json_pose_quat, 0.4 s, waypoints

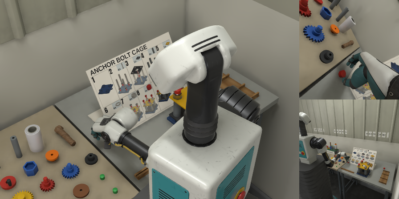R 554 -235 49, 14 -24 -96, 97 23 8, 42, tips 15 18 124, 23 75 125, 6 75 125, -10 41 66, -21 39 60. Base. Camera -320 505 1237, 49 -57 -66, -77 -64 -2
{"arm": {"position": [0.554, -0.235, 0.049], "rotation": [0.129, 0.618, 0.774, -0.050], "gripper": 0.042, "thumb": [0.015, 0.018, 0.124], "index": [0.023, 0.075, 0.125], "middle": [0.006, 0.075, 0.125], "ring": [-0.010, 0.041, 0.066], "little": [-0.021, 0.039, 0.060]}, "base": [0.000, 0.000, 0.000]}

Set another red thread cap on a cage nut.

{"arm": {"position": [0.556, -0.240, 0.013], "rotation": [0.129, 0.619, 0.773, -0.046], "gripper": 0.043, "little": [-0.021, 0.039, 0.059]}}
